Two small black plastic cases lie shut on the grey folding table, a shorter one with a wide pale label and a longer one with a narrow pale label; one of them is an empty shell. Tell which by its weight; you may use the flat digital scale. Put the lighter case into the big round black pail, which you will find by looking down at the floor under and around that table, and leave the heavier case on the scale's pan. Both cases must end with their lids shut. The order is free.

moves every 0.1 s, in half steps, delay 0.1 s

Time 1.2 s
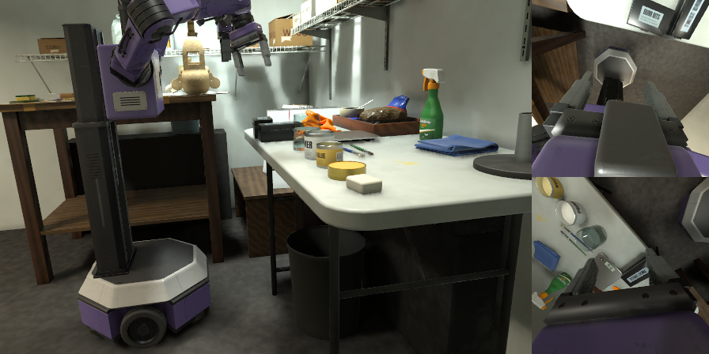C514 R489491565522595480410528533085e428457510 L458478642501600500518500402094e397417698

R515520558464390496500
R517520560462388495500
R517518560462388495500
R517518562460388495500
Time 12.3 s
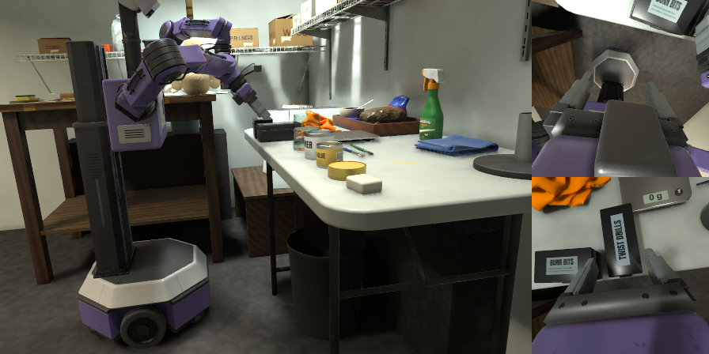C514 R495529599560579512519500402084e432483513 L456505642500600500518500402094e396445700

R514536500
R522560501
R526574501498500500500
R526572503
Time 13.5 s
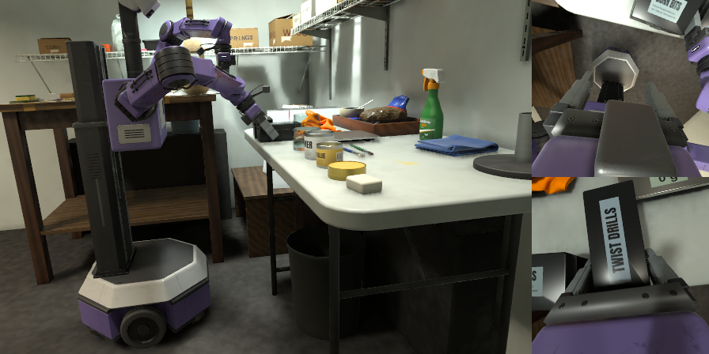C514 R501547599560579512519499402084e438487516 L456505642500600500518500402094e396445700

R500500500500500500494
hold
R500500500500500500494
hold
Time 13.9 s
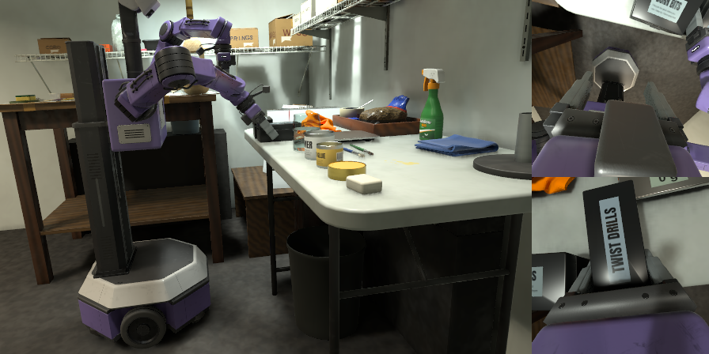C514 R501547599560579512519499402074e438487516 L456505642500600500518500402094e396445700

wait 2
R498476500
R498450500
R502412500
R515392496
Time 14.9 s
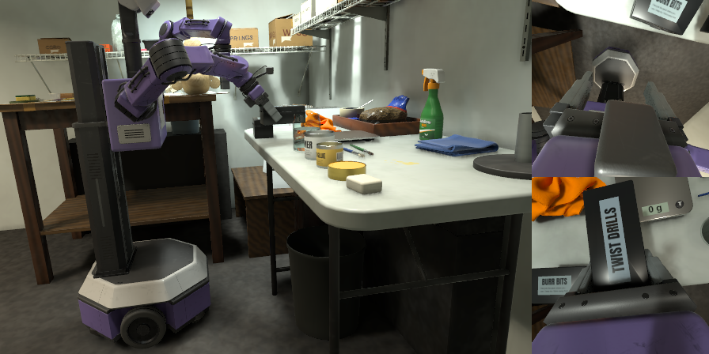C514 R506531598560579511520499402074e436483516 L456505642500600500518500402094e396445700

R644500461
R646504459
R646506459
R644510459
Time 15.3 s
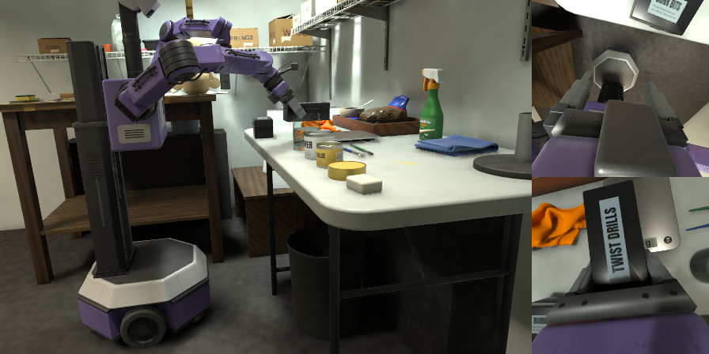C514 R528530592559580512520500402074e441483521 L456505642500600500518500402094e396445700

R638522462502500496500
R625536467
R596550475
R564558486
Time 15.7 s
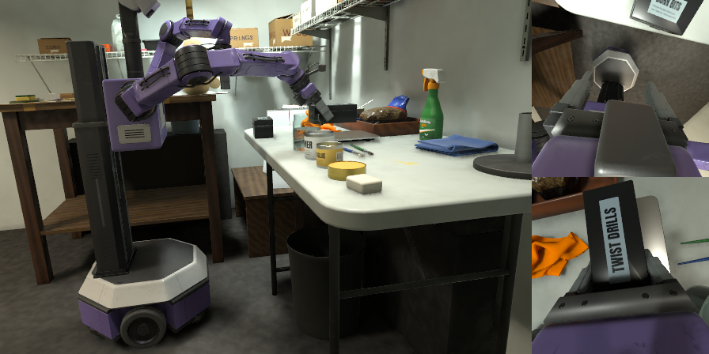C514 R549532586559579512520500402074e449487529 L456505642500600500518500402094e396445700

R535552494
R516542498
hold
R502514500500502500520
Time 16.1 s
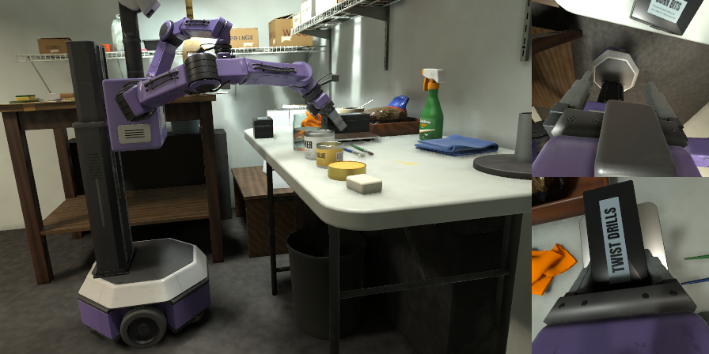C514 R557541584560579513520501402074e453491533 L456505642500600500518500402094e396445700

hold
hold
hold
hold
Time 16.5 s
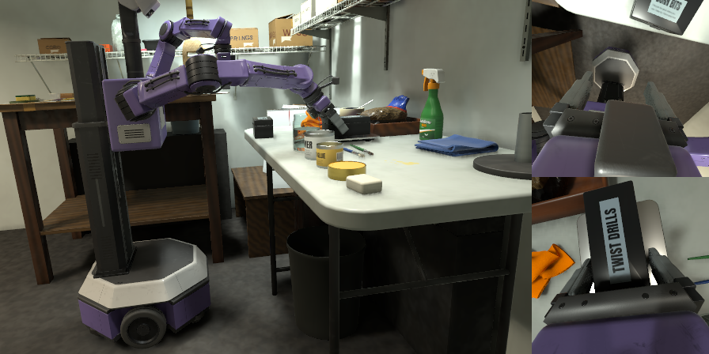C514 R558542584560579512519501402094e453492534 L456505642500600500518500402094e396445700

hold
hold
R488478499
R474454495
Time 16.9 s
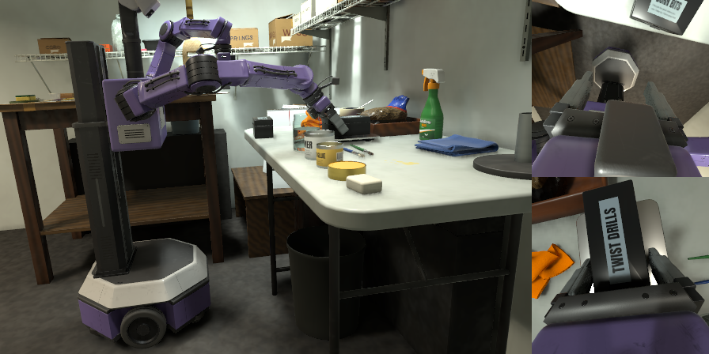C514 R558542584560579512519501402094e453492534 L456505642500600500518500402094e396445700

R457420493500498500500
R438400493500496500500
R425396505500484498500
R415410518502470498500
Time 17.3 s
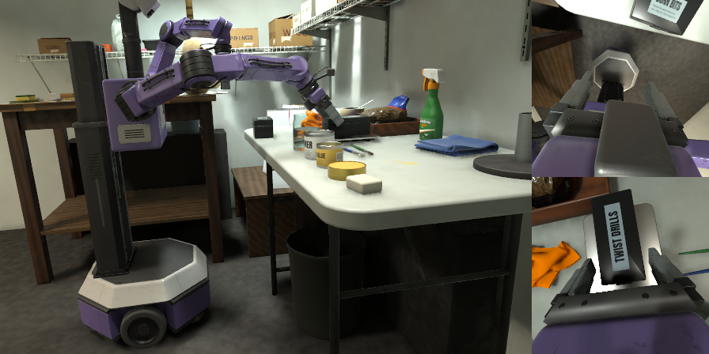C514 R553533583560579512520501402094e450488530 L456505642500600500518500402094e396445700

R415436534502458498500
R420462543502450498500
R426482547502448498500
R431492550504446498500
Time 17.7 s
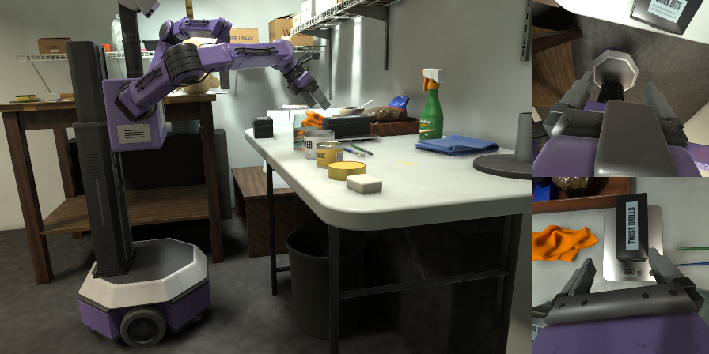C514 R540521587558578524536501407094e443485522 L456505642500600500518500402094e396445700

R431498550504446498500
R433500550504446498500
R431500550504446497500
R431502550504446497500
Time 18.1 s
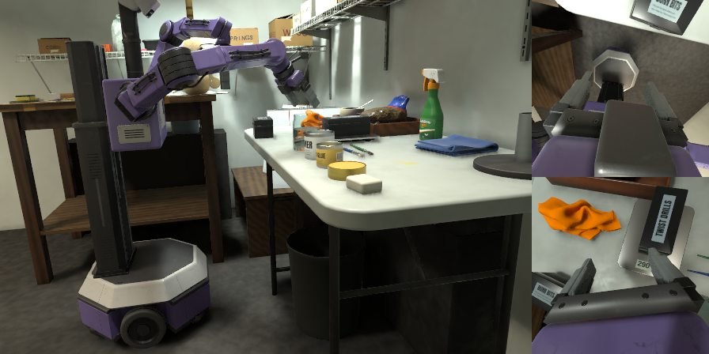C514 R530521595550576540561502421094e440488517 L456505642500600500518500402094e396445700

R431502550504446497500
R432504548504446498500
R432504548504446498500
R430508546504446498500
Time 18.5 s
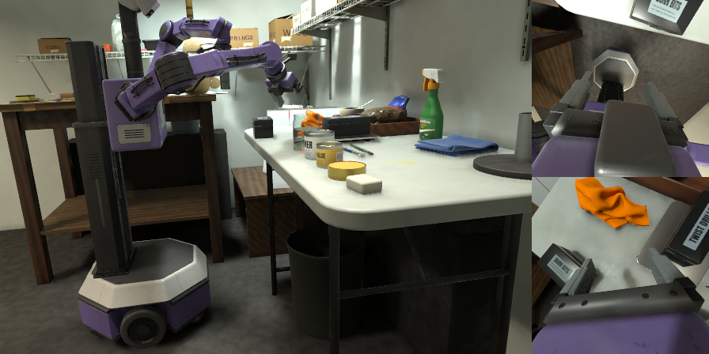C514 R519521602538575555581502441094e438491515 L456505642500600500518500402094e396445700

R430508548504446498500
R430512548504446497500
R430512546504446497500
R430516546504446497500
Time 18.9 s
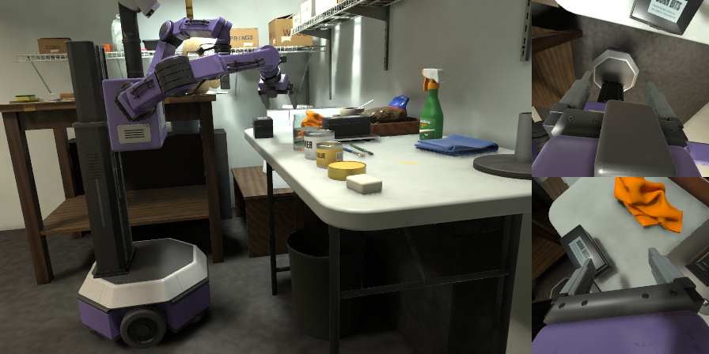C514 R507522610520573565595501470094e439493515 L456505642500600500518500402094e396445700

R430518544504448498500
R433518540504450498500
R444518533504458498500
R454514527502466498500
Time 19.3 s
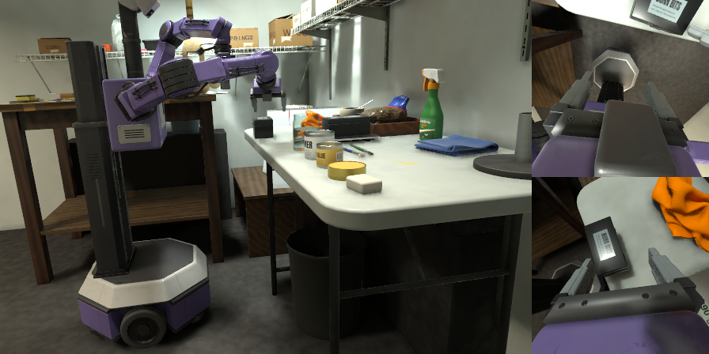C514 R498525616504572570600500494094e441495516 L456505642500600500518500402094e396445700

hold
hold
R494502503500496500500
hold
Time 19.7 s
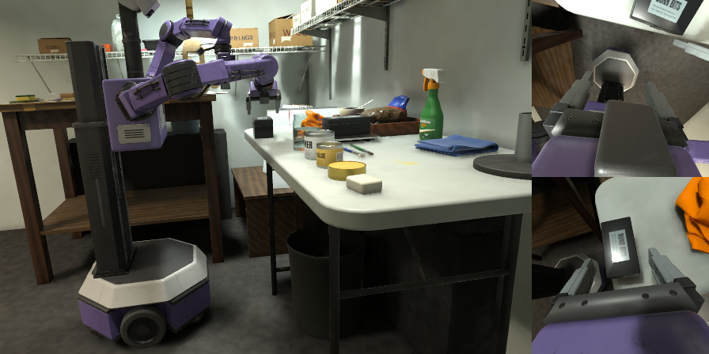C514 R492527620494571570600499508094e442495517 L456505642500600500518500402094e396445700

hold
hold
R499520508
R498540516
R497568526
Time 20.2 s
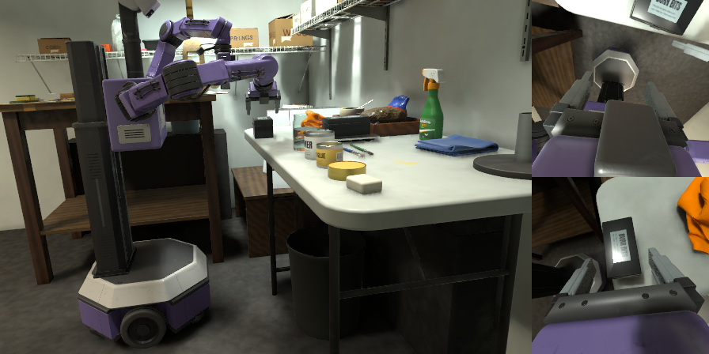C514 R492527620494571570600499509094e442495517 L456505642500600500518500402094e396445700

R498580530
R498580530502500500500
R497568526
R497556522
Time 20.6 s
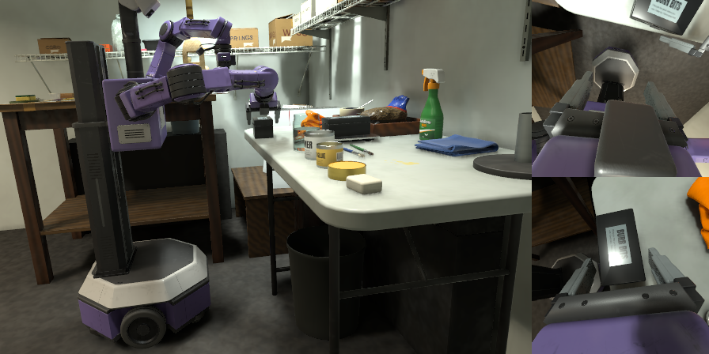C514 R492538624494571570600500509094e445498519 L456505642500600500518500402094e396445700

R496544516
R499528512
hold
hold
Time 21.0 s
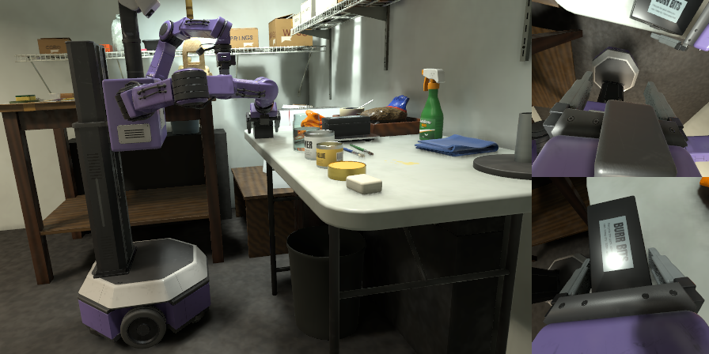C514 R491546627494570571600500509094e446501520 L456505642500600500518500402094e396445700

R500500500500500500494
hold
R500500500500500502494
hold
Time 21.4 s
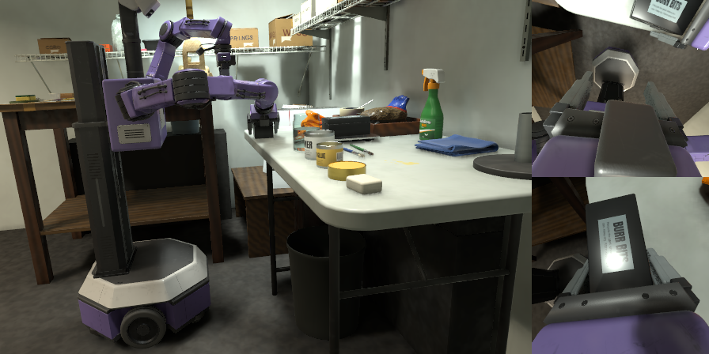C514 R491546627494570571600500509088e446501520 L456505642500600500518500402094e396445700

R500500500500500500494
hold
R500500500500500500494
hold
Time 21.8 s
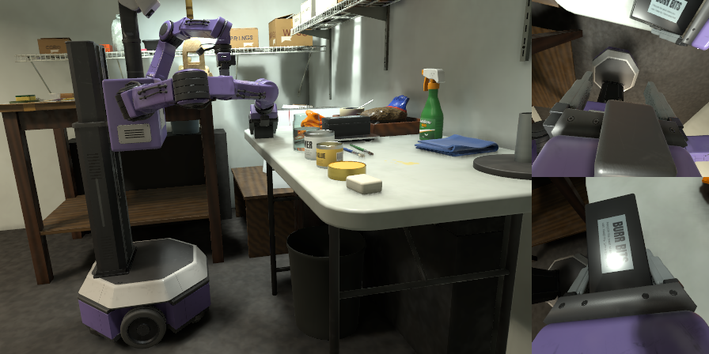C514 R491546627493570571600500509076e447501520 L456505642500600500518500402094e396445700

hold
hold
R498476498500500500494
R495450493
R482418480500502500500
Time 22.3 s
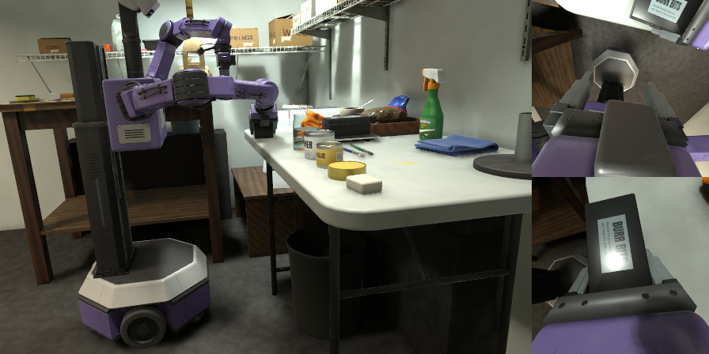C514 R491546627493571571600501509074e447501520 L456505642500600500518500402094e396445700

R466402464500504500500
R443416435500508500500
R424440412500512500500
R410464394500514500500
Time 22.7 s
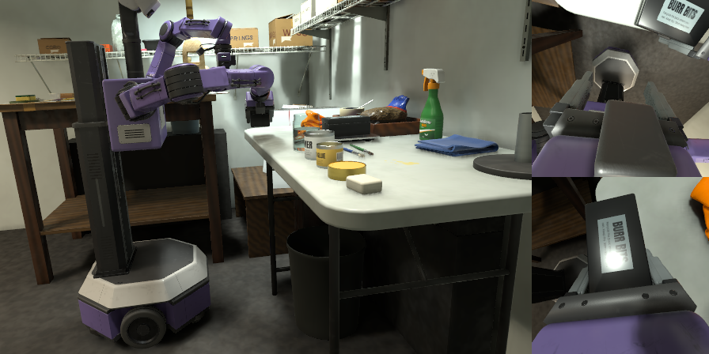C514 R488533623495571571600500507074e441497516 L456505642500600500518500402094e396445700

R403478388500514500500
R403484388500514500500
R406486392498514502500
R420490408498512502500
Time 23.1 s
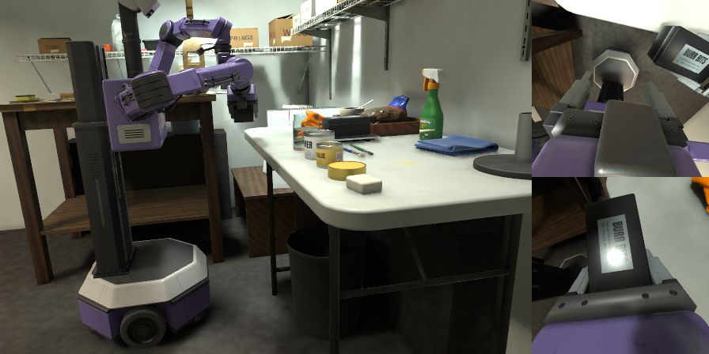C514 R474528606501570571600499499074e423503501 L456505642500600500518500402094e396445700

R436492428498510502500
R459496455
hold
hold
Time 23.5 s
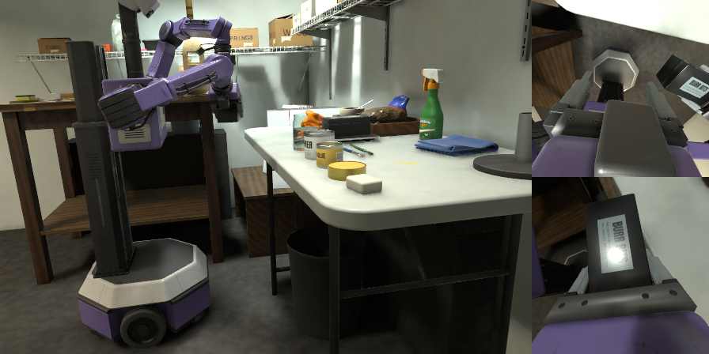C514 R463527594505571570600500493074e406512495 L456505642500600500518500402094e396445700

R496500498
hold
hold
hold
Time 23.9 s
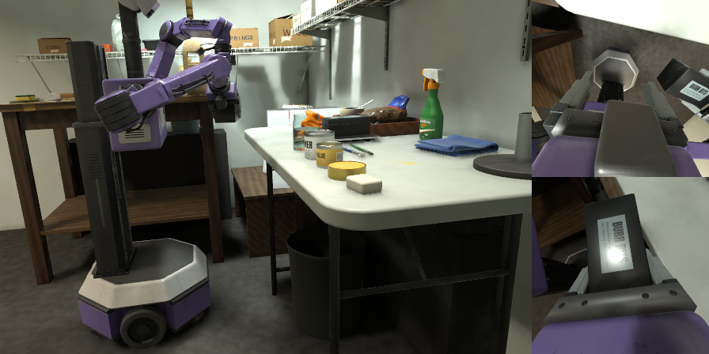C514 R462527593505571570600500493074e405513495 L456505642500600500518500402094e396445700

R500504500 L500504500
R500510500e498510500 L500510500e500510500
R500520500e498518500 L500520500e500520500
R500528500e498530500 L500530500e500532500
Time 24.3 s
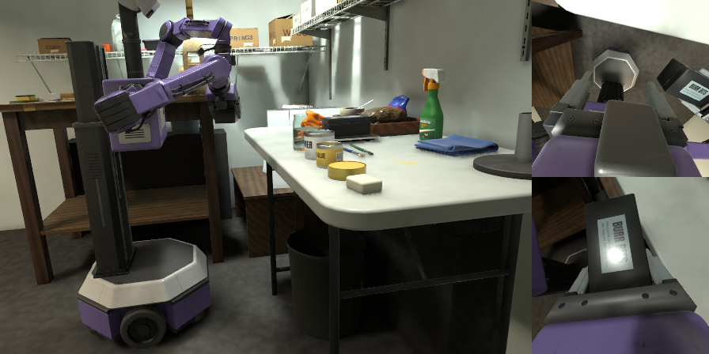C514 R462528592505571570600500493074e405513495 L456506642500600500518500402094e396445700

R500538500e500540500 L500540500e500542500
R500548500e500550500 L500548500e500550500
R500558500e498556500 L500558500e500556500
R500566500e496562500 L500566500e500558500
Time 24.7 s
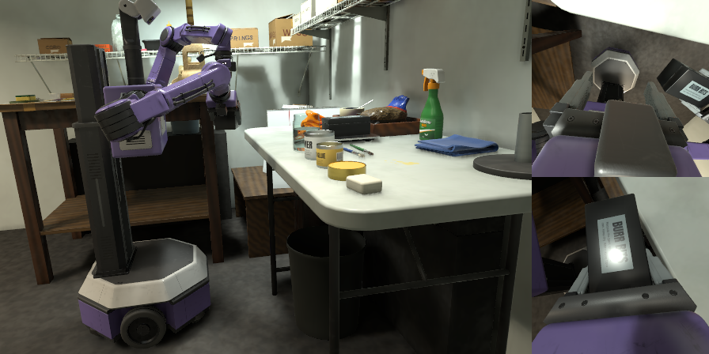C514 R462534592505571570600500493074e405519495 L456512641500600500518500402094e396451700

R500570500e496562500 L500570502e502560500
R500566500e496562500 L500566502e500560502
R500564500e498560500 L500564502e500560502
R500560502e498560500 L500560500e500560500
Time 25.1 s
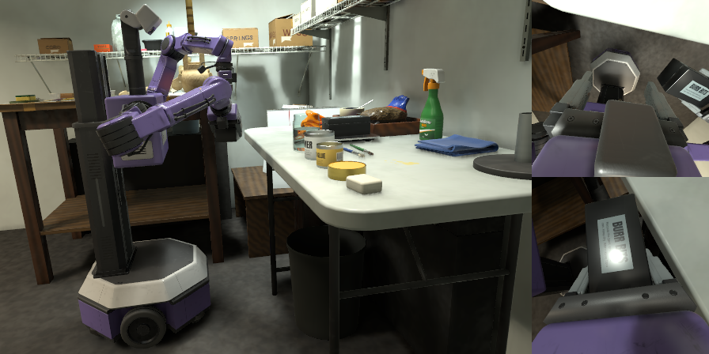C514 R462544592505571570600500493074e404528495 L456523642500600500518500402094e396460700

R500558502e500560500 L500560500e500560500
R500558500e500560500 L500560500e500560500
R500556500e500560500 L500558500e500560500
R500558500e498560500 L500560500e500560500
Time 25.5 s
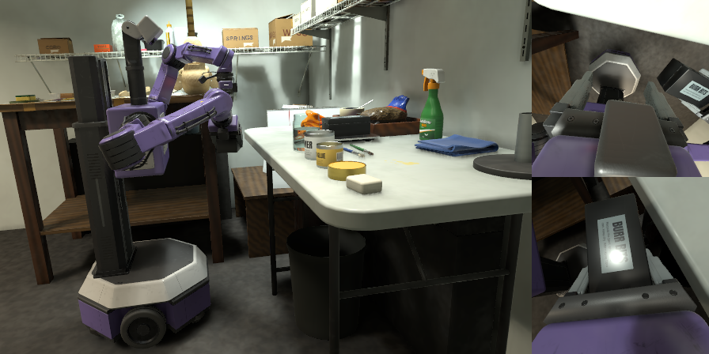C514 R462553593505571570600500493074e404537495 L456532642500600500518500402094e396469700

R500558500e498560500 L500558500e500560500
R500560500e498560500 L500560500e500560500
R500558500e498560500 L500558500e500560500
R500560500e498562500 L498560500e500560500
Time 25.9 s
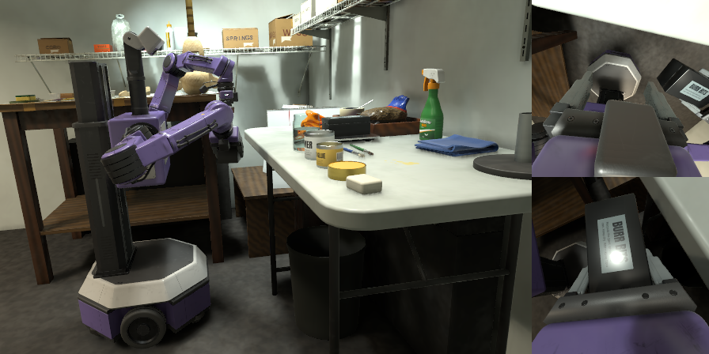C514 R462563592505571570600500493074e404546495 L456541642500600500518500402094e396478700

R500558500e498562500 L498558500e500560500
R500558500e498560500 L498558500e500560500
R500560500e498560500 L500560500e500560500
R500558500e498560500 L500558500e500560500
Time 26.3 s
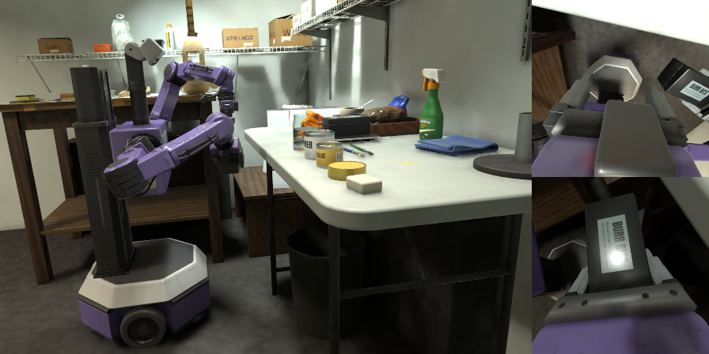C514 R462572592505571570600500493074e404555495 L456550642500600500518500402094e396487700

R500560500e498560500 L500560500e500560500
R500558500e500560500 L500558500e500560500
R500558502e498560500 L500560500e500560500
R500558502e498562500 L500560500e500560500
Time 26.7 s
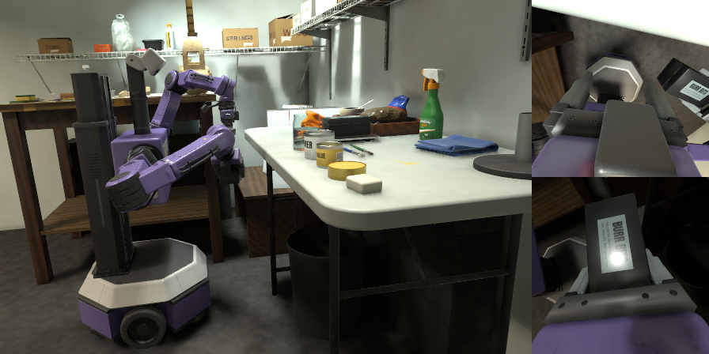C514 R462581592505571570600500493074e404565495 L456559641500600500518500402094e396497700

R500560500e498562500 L500560502e500560500
R500560500e498562500 L500560502e500560500
R500558500e498560500 L500558502e500560500
R500558500e498560500 L500560500e500560500
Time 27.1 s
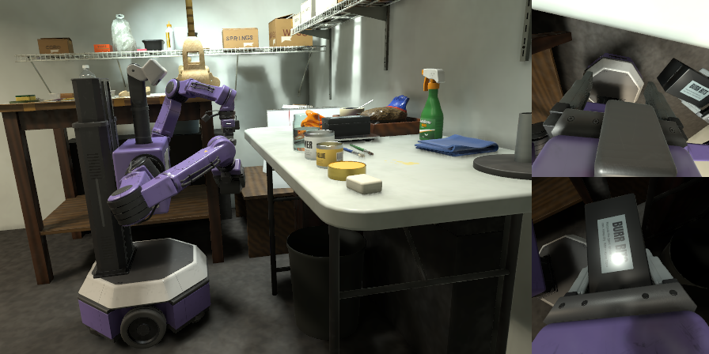C514 R462591592505571570600500493074e404576495 L456570642500600500518500402094e396508700

R500558500e498560500 L500560500e500560500
R500558500e498560500 L500558500e500560500
R500558500e498560500 L500558500e500560500
R500558500e498560500 L500558500e500560500
